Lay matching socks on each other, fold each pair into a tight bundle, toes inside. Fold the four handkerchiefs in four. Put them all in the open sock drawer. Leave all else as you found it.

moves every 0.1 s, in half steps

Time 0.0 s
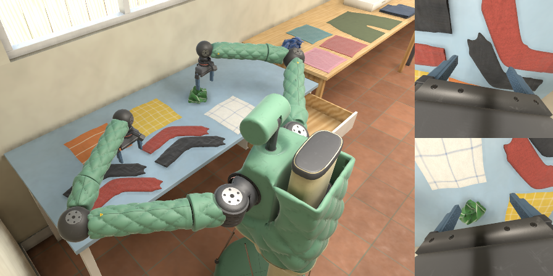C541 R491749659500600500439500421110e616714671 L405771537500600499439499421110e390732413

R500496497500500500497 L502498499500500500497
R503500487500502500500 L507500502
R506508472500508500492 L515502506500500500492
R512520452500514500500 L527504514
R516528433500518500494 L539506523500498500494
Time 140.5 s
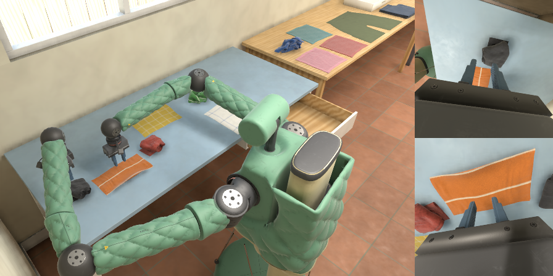C541 R390783536500600500429500429036e488715617 L350757490500600500429500571034e403732379

R502536499
R503540497
R503540497
R503542497501498502500
R502540499e487528490
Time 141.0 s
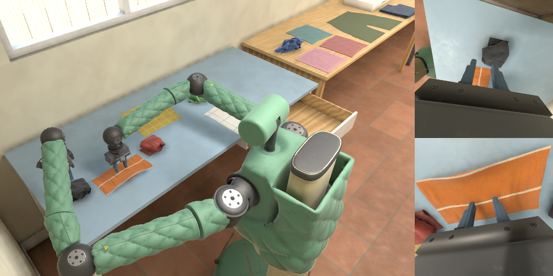C541 R390795535500600500430500429039e486721617 L350757490500600500429500571034e403732379

R502532499e490522490
R503520500
R503510500
hold
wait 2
R503498500
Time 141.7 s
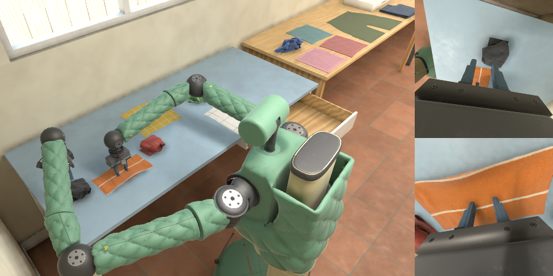C541 R390799535500600501430500429039e485722617 L350757490500600500429500571034e403732379

R503500500
R503502500
R503504500
R503506500
hold
R503504500
hold
R503504500500500500495
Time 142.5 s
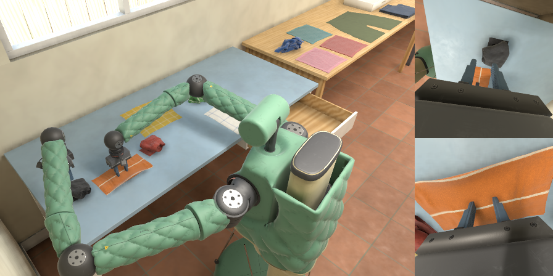C541 R390799535500600500430500429039e485723617 L350757490500600500429500571034e403732379

hold
hold
hold
R503502500500500500495
hold
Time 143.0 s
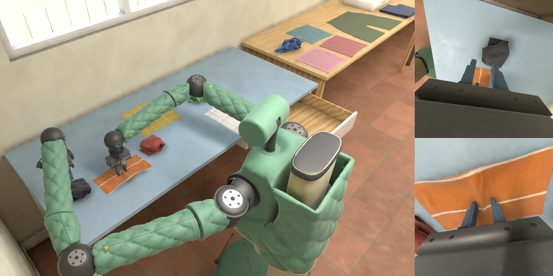C541 R390799535500600500430500429029e485723617 L350757490500600500429500571034e403732379

R503504500
hold
R504502502500500500494
hold
R503504500
hold
R503504500500500500496
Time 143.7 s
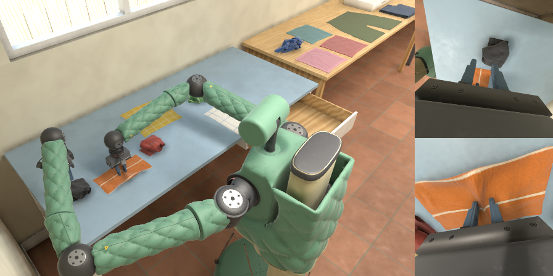C541 R390799535500600500430500429024e485723617 L350757490500600500429500571034e403732379

hold
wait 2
R503502500500500500494
hold
R503504500
hold
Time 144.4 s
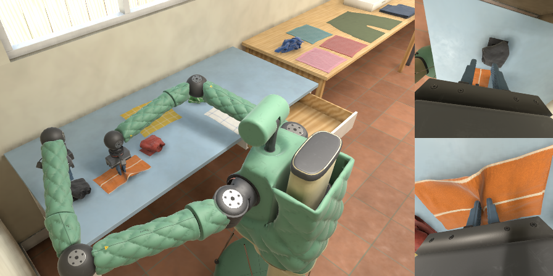C541 R390799535500600500430500429014e485723617 L350757490500600500429500571034e403732379

R503504500500500500493
R503502500500500500493
R503504500500500500495
hold
hold
hold
R503502500
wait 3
R503496500
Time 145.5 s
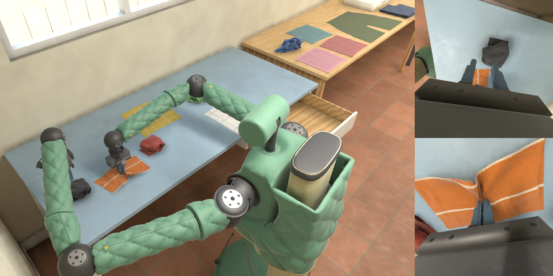C541 R390799535500600500430500429002e485723617 L350757490500600500429500571034e403732379

R503486500
R503472500
R504460499
R506454501
R503456500
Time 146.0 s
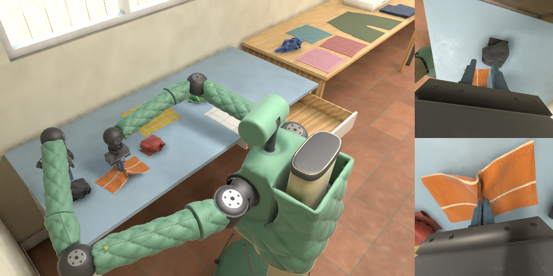C541 R390793535500600500430500429002e486720617 L350757490500600500429500571034e403732379

R501464502
R503476500
R503484500
hold
hold
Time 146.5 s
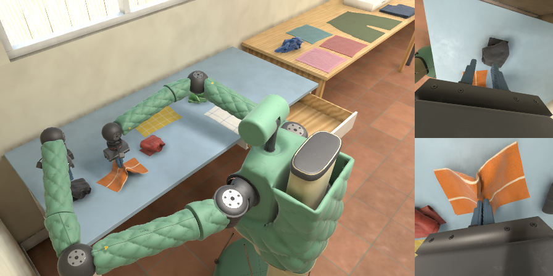C541 R390788535500600500430500429002e487717617 L350757490500600500429500571034e403732379

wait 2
R503488500
R503476500
R503460500
R504450502
R506446501
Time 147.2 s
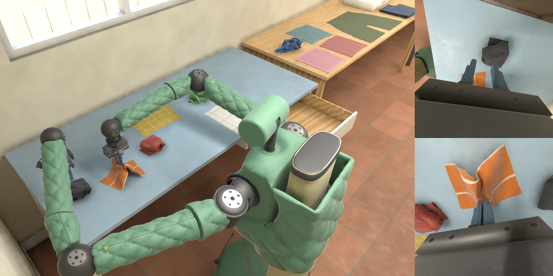C541 R390781535500600500430500429002e488714617 L350757490500600500429500571034e403732379

R506448498
R505448496e495482484
R506448495e495480484
R511450488e495482484
R516456482
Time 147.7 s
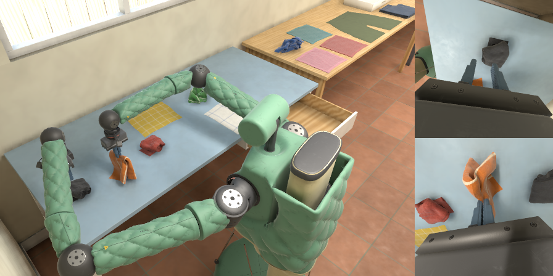C541 R391770534500600500430500429002e489707615 L350757490500600500429500571034e403732379

R521466472
R526480466
R531492462
R534496462
R534498462
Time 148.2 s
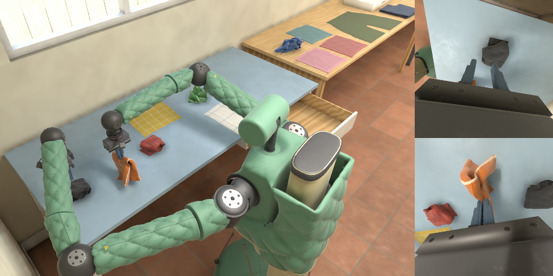C541 R398764525500600500430500429002e489704614 L350757490500600500429500571034e403732379

R535498461
R534498462
R534500462
R527500470
R522498477e490500485
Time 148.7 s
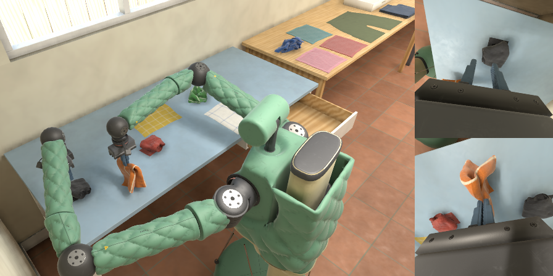C541 R405765516500600500430500429002e488703612 L350757490500600500429500571034e403732379

R511498488
hold
R503498500
hold
hold
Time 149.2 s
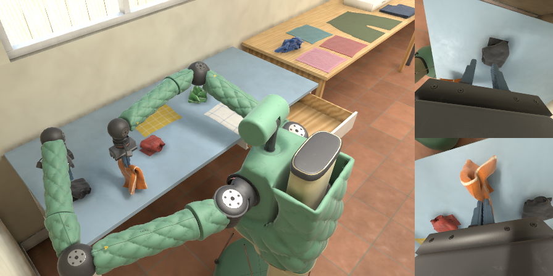C541 R406765514500600500430500429002e488702611 L350757490500600500429500571034e403732379

hold
hold
hold
R505504503503500503500
R511512507506500508500
R516520513510500510500
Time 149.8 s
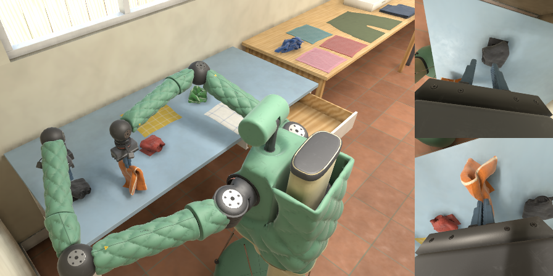C541 R407767515497600503430500429002e489701611 L350757490500600500429500571034e403732379

R519524518510500512500
R523528520504498512500
R525524521498498510500
R524524524493500508500
R524522524493500508500
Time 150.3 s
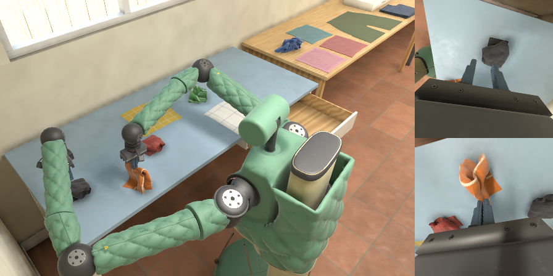C541 R413774521488599504431494428002e493702618 L350757490500600500429500571034e403732379

R524524524493500508500
R524522524493498508500
R524522524491498508500
R524520524489498509500
R526522523489498509500
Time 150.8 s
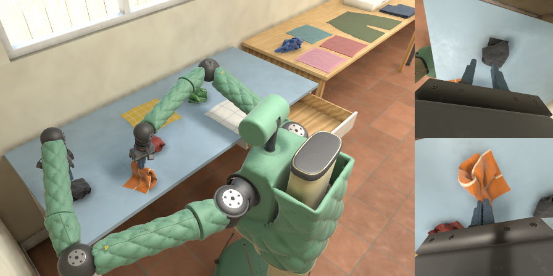C541 R419781527480598496433484428002e500708630 L350757490500600500429500571034e403732379

R526520523489498509500e528530541
R524520524489500509500 Le496494508
R524520524488500510500
R524520524486498508500
R526518526486498508500
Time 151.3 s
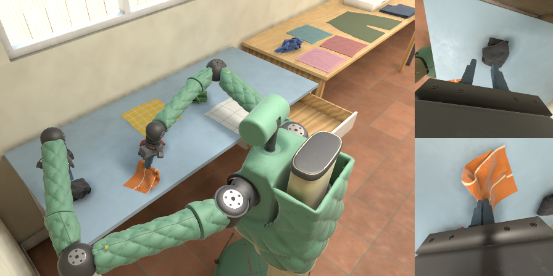C541 R424787533473595486435471430002e510714641 L350757490500600500429500571034e403731379

R524518524488498507500
R526518523488498507500
R526518523487498506500
R526518526485500507500
R526516526485500507500
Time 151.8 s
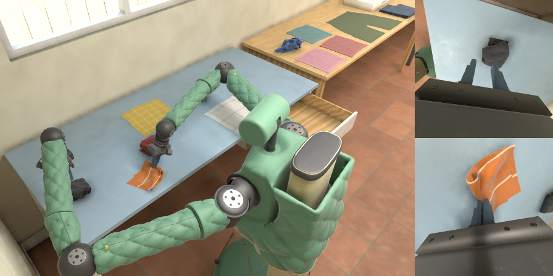C541 R430792539467591475438459433002e521724652 L350757490500600500429500571034e404731379

R526516526487500506500
R529516526488500504500
R527518524488500502500e541532529
R522514521490498500500e533528522
R515508516493498501500
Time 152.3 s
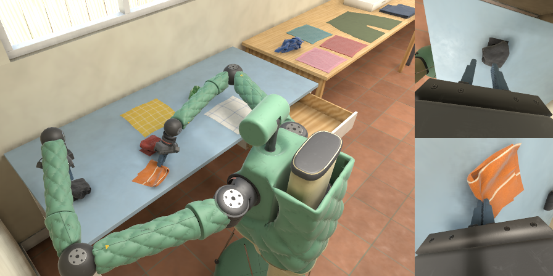C541 R436797545465587465440451437002e533732661 L350757490500600500429500571034e404731379

R509502508496500501500
hold
hold
R499496496500500500516
R497492493
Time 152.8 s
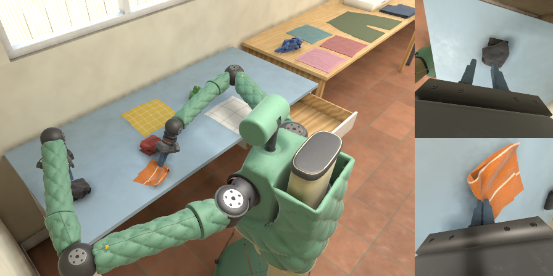C541 R437797545465587464440450438002e535734662 L350757490500600500429500571034e404731379

L503496500
L506496501
R504488502 L520496502500498500500
R508480504 L538496508500496500500
R512472508 L560496514500496500500
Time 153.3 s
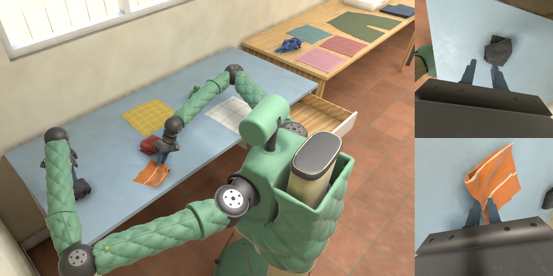C541 R437794545465587464440450438018e535733662 L354758491500600500428500570034e404731378

R514468514500502500500 L575496519500496500500
R516468520501508494500 L582498522500494500500
R519470521501516489503 L579500521500494500500
R520472522503522485500 L578504524500494500500
R521474526503524485500 L580508526502492499500e495498509
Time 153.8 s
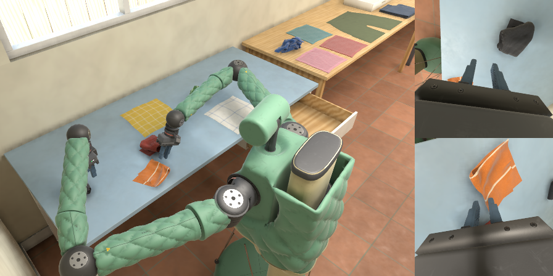C541 R441787550468590469429456445021e539727663 L374759497499600500425499566034e405732377

R522474531503522485500 L581512527500494497500e493494513
R525474534503522485500 L581514527499494498500e491496515
R525474534503522485500 L581516527500494500500e491496518
R525476531502520486503 L578516527500494500500
R525476531502520486500 L578516527502496499500
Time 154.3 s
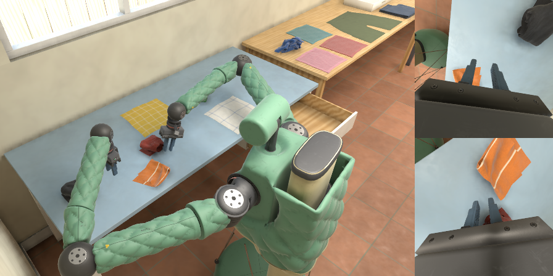C541 R446782557475594476416466458021e544720664 L392763503499600500421499562034e404730379

R528476534503522485504e518472501 L581520527500496497500
R528476534505526483500e518468501 L581520527500494500500
R529476533505528483500 L578520527500494500497
R528480531506530485500 L574520525500494500500
R526480533507532487500 L573524523502494499500
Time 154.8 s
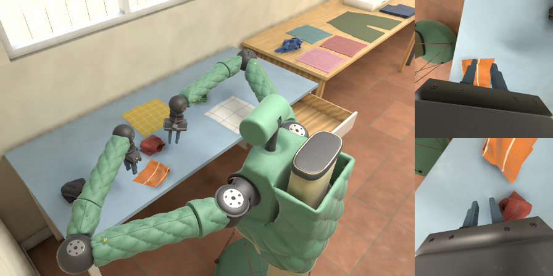C541 R453776567484598485404481481025e550712664 L414769510499600500418500557031e400730385

R526480533507536487500 L570526523500494500500
R526480533507536487504 L566526521499494498500e482496535
R526482533507536487500 L566526521499494498500e482494538
R528484531509536485500 L565528520502494499500e485498538
R527484530509534485500 L562530519500494500500
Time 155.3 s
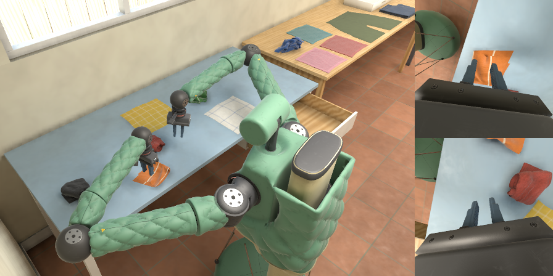C541 R460772575493600495401494512029e555704663 L430777515500600500415500553031e397729393

R525486528507534487505 L557528516500494500500
R520488522507528489500 L544522513500494500500
R517490517505520493500e501488494 L533518509
R509492508502510496500e499490496 L518508506
R505496503502504499500e496500498
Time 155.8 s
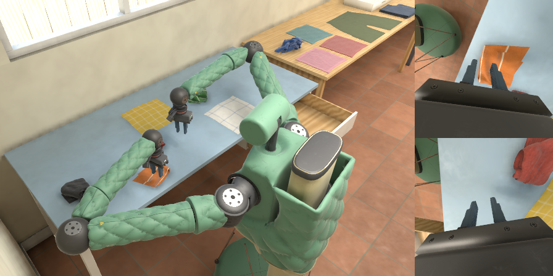C541 R463770579500600500405500530030e557699662 L438782518500600500413500550031e394729400

Re492506499 L503496500
R503498500500500500500
R504498502 L503498500
R507496512500504500500 L500504500
R511494527500508500500 L496512501
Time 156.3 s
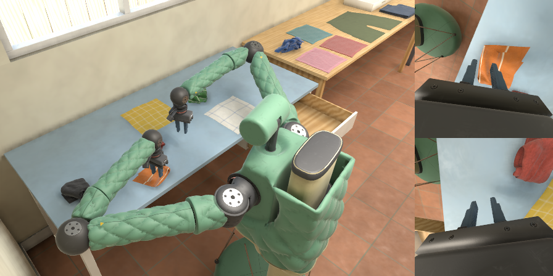C541 R464770581500600500405500532030e558699662 L438783518500600500413500550031e394730400

R516492546500512500500 L490520500
R521490558500514500500 L488524502
R526490564500518500500e555510517 L487526503
R527490563500518500500e553508514 L488524502
R529490561501518502500e553512514 L490522500
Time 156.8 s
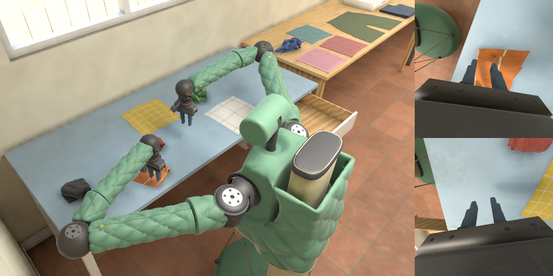C541 R469768594500600500410500544030e572701666 L435790518500600500413500550031e394733399

R529492561501518502500e554516516 L493520501
R532496562500518500500e555518514 L496518501
R535498562500516500500e556518512 L500516500
R538498560500516500500 L503512500
R536496558500516500500 L503510500
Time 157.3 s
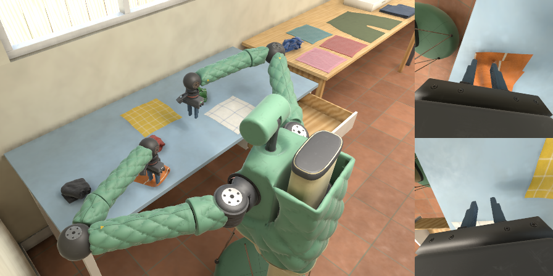C541 R478768612500600500419500558030e588705669 L433795518500600500413500550031e394736399

R536496558500514500500 L503510500
R536498558500514500500 L503510500
R538498557500514500500e549516504 L502508499
R538498554502514499500 L502506499500500500497
R532496543502512499500
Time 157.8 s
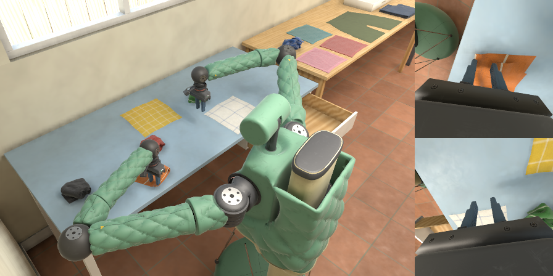C541 R487768626500600500427500568030e604709671 L434798518500600500413500550029e394737399

R525498531500510500500
R514498517 L500498500
hold
hold
R500496497
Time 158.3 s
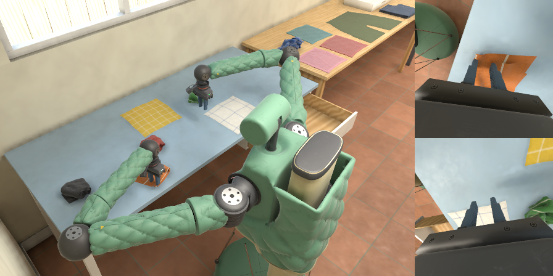C541 R489768629500600500429500570030e608712671 L433798518500600500413500550028e394737399

L502498499500500500503
hold
hold
L502498499500500500497
hold
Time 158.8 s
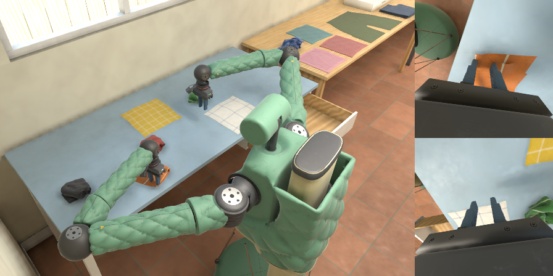C541 R489767629500600500429500570030e608712671 L434798518500600500413500550029e393737399

R500498497 L500498497
hold
L500498497
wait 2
L502498499500500500503
hold
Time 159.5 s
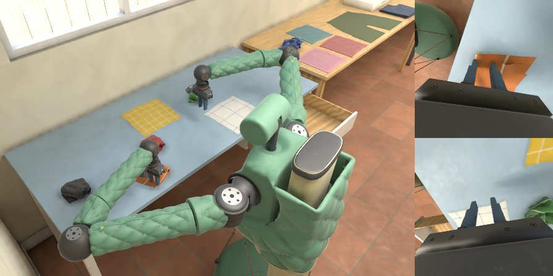C541 R489768629500600500429500570030e608712671 L433798518500600500413500550028e394737399

hold
L502498499500500500497
L502500499
hold
L502502499
hold
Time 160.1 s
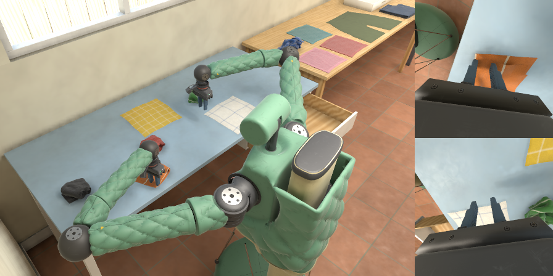C541 R489768629500600500429500570030e608712671 L433799518500600499413500550028e394737399

L502502499
hold
L502502499
L502502499501500502496
hold
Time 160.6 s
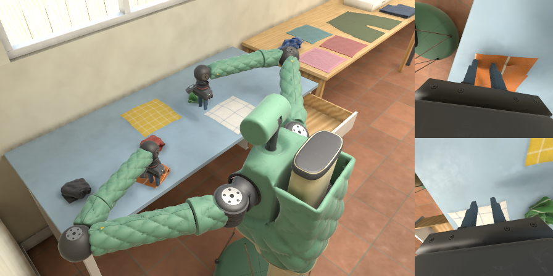C541 R489768629500600500429500570030e608712671 L433799518500600500413500550028e394738399

L503502497500500500490
L505502496
L507500497500500500496
L507500497
L507502497500500500493
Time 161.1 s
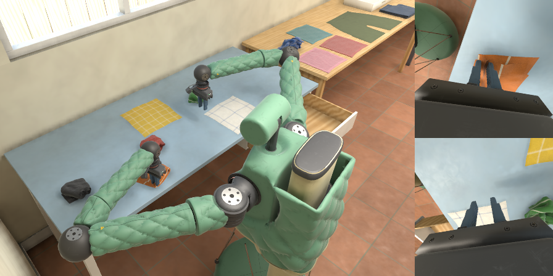C541 R489768629500600500429500570030e608712671 L434799518499600500414499550014e394738399

L508500494500500500493
L508500494500500500495
L509502495
L509500495
hold
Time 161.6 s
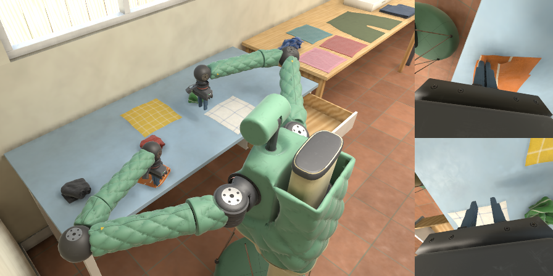C541 R489768629500600500429500570030e608712671 L436799517499600500414499550002e394738398

hold
hold
L502492499500498497500
L503484500
L507472505
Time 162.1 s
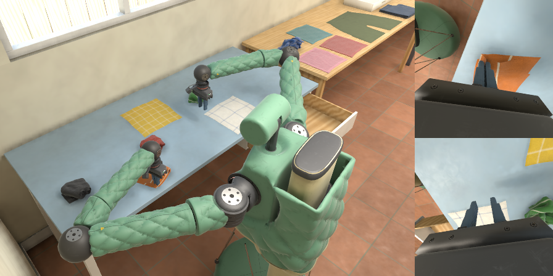C541 R489768629500600500429500570030e608712671 L436797517500600500413500549002e394738398

L509462508
L512458511
L513460516
L515464519
L515466522
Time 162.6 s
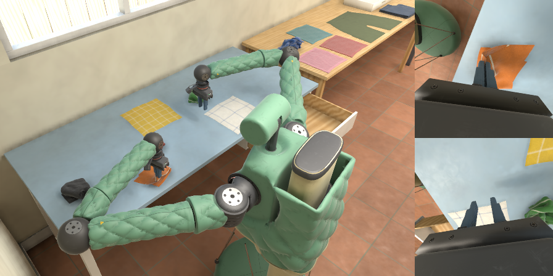C541 R489768629500600500429500570030e608712671 L439788521500600500413500549002e393733403

L516466523e489480534
L516468523e490480536
L514474520e492484532
L511480514
hold
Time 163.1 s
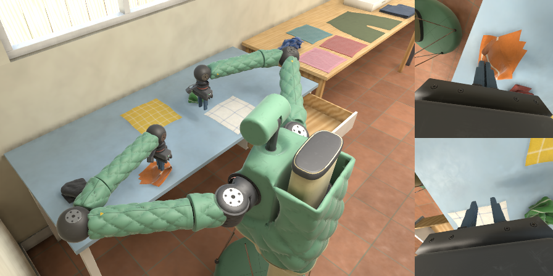C541 R489768629500600500429500570030e608712671 L442782526500600500413500549002e391728410

L503494500
hold
hold
L505492503
L509486511498500501500
L514478520497500503500
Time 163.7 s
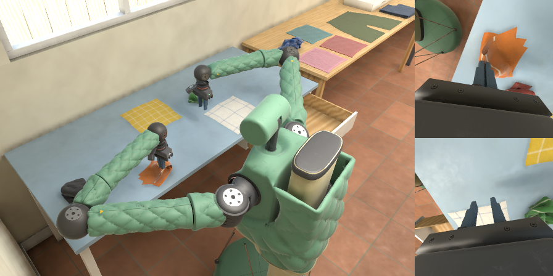C541 R489768629500600500429500570030e608712671 L443780527500600499413500549002e390727413

L516474526494500502500
L518472529494500502500
L521474529495500504500
L522476531495500504500
L521478532495500504500
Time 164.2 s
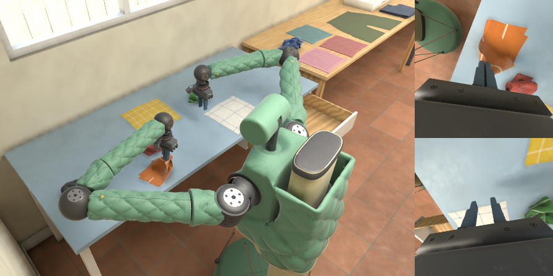C541 R489768629500600500429500570030e608712671 L448774535497600494413501549002e389721427

L519484533494500502500e496478562
L522490534495500504500
L523494535494500505500
L520500535493500503500
L520504535493500503500
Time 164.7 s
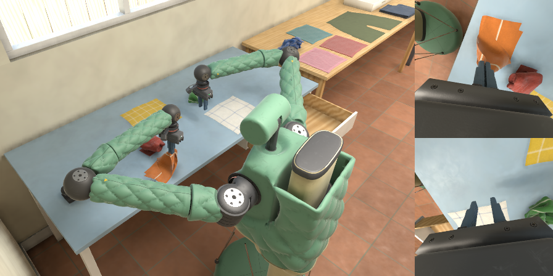C541 R489768629500600500429500570030e608712671 L453773545494599488413501549002e389716444

L520508535494500505500
L519508533494500505500
L518510532493500503500
L518512532493500503500
L518514532492500506500e508496568
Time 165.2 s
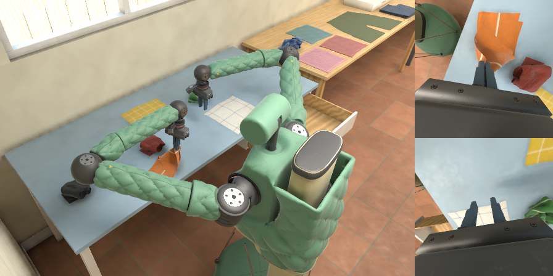C541 R489768629500600500429500570030e608712671 L458776554490598481413501549002e390714461

L521516532492500506500e510498569
L519518531494500505500e511502565
L518522529495500504500e511506558
L514522527495500504500e511508555
L514524527493500503500e509518559
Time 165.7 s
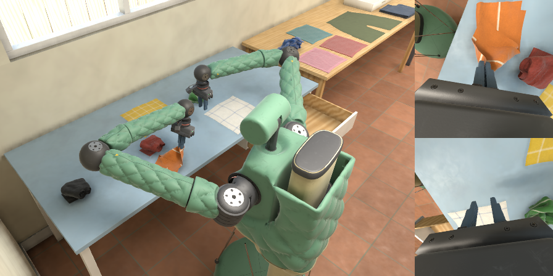C541 R489768629500600500429500570030e608712671 L463782562486596475413500549002e393713476

L514528524493500503500e511518558
L513532523494500505500
L515532522494502505500
L512532521495500504500
L509534518497500503500
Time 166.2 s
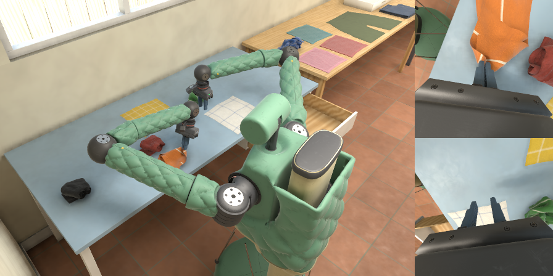C541 R489768629500600500429500570030e608711671 L466791569482594469413500549002e396716489

L506530511497500503500
L504520505
L503510500498500501500
hold
hold
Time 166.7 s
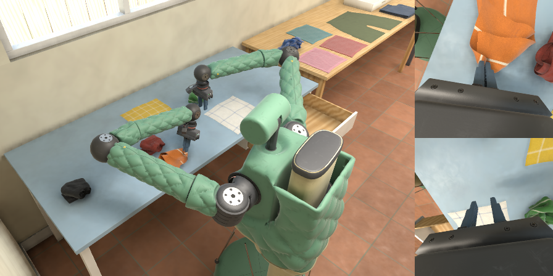C541 R489768629500600500429500570030e608711671 L467795570481593468413500550002e397719494

hold
L500496497500500500520
hold
hold
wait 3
L503492503
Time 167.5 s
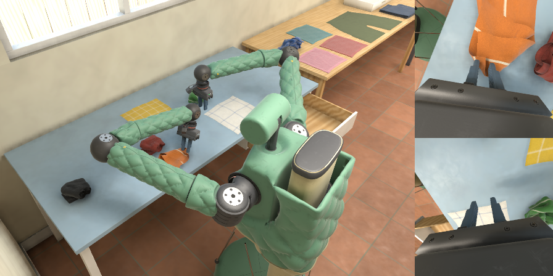C541 R489768629500600500429500570030e608711671 L467795570481593467413500550022e397719494

R501496494 L509480511
R501496489500498500500 L510464512503500497500
R502498483500494500500 L506450508507500497500
R497500471502494499500 L494448489512500493500
R493502459502492499500 L484456467520500489500e475496425
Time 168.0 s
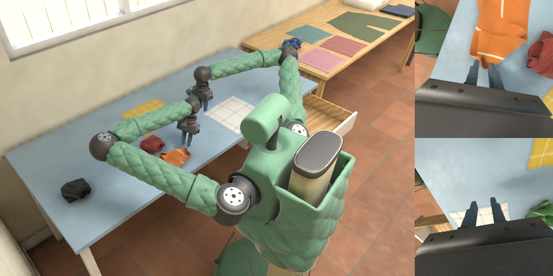C541 R489768625500600500427500568030e606711671 L467785571485595473413500550022e397716491

R487506449500492500500 L474466449523500487503e468508400
R485508446500494500500 L469470440521500488500e466516388
R485508446500496500500e455490498 L468476438517500489500e472520389
R485508446500494500500e452488498 L468478438517500489500e478520387
R484508441500494500500e446490497 L468482438518500491500
